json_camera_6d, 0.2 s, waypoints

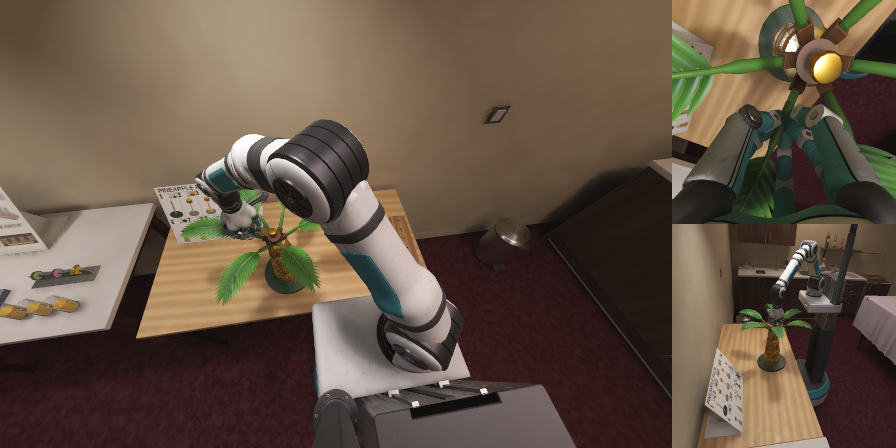R -296 32 775, 3 56 83, -22 81 -54, 6, tips 0 -11 146, 11 -3 145, 4 7 146, -8 12 147, -17 -5 146. Base. Camera 1788, 0 -55 -83
{"arm": {"position": [-0.296, 0.032, 0.775], "rotation": [0.975, 0.165, -0.147, -0.219, 0.812, -0.541], "gripper": 0.006, "thumb": [0.000, -0.011, 0.146], "index": [0.011, -0.003, 0.145], "middle": [0.004, 0.007, 0.146], "ring": [-0.008, 0.012, 0.147], "little": [-0.017, -0.005, 0.146]}, "base": [0.000, 0.000, 0.000]}

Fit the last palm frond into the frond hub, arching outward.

{"arm": {"position": [-0.291, 0.034, 0.781], "rotation": [0.970, 0.187, -0.153, -0.241, 0.806, -0.540], "gripper": 0.004, "thumb": [-0.003, 0.002, 0.138], "index": [0.003, 0.002, 0.141], "middle": [-0.006, -0.011, 0.131], "ring": [0.003, -0.015, 0.126], "little": [0.004, 0.010, 0.128]}, "base": [0.000, 0.000, 0.000]}
